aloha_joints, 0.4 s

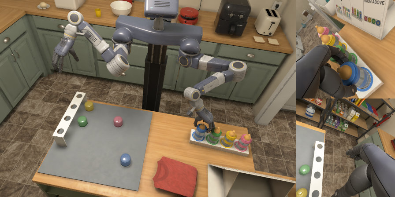R joints -8 108 45 95 -77 -115 -57, 401 -413 405, 0 0 -100, 91 -42 0, 96, tips 15 -12 123, 21 106 124, 4 106 125, -13 107 122, -28 104 102. L joints 61 98 -99 111 63 -99 123, 437 353 128, 1 0 -100, -27 -96 0, 57, tips 15 -11 124, 23 -83 125, 7 -83 125, -10 -40 66, -22 -39 60. Torso joints 608. Base. Camera 1198 104 1113, -68 -7 -73, -17 98 7
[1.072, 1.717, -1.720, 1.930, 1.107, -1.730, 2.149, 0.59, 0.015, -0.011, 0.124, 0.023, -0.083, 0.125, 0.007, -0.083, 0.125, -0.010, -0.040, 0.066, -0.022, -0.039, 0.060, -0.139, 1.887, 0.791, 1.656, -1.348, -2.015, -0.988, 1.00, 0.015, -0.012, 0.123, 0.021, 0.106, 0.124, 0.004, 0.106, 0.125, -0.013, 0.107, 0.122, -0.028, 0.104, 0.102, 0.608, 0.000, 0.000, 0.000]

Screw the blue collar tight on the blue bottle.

[1.004, 1.743, -1.740, 1.855, 1.205, -1.796, 2.282, 0.53, 0.016, -0.018, 0.124, 0.024, -0.080, 0.125, 0.006, -0.079, 0.125, -0.010, -0.040, 0.066, -0.022, -0.039, 0.060, -0.137, 1.892, 0.790, 1.652, -1.350, -2.018, -0.987, 1.00, 0.015, -0.012, 0.123, 0.021, 0.106, 0.124, 0.004, 0.106, 0.125, -0.013, 0.107, 0.122, -0.028, 0.104, 0.102, 0.606, 0.000, 0.000, 0.000]
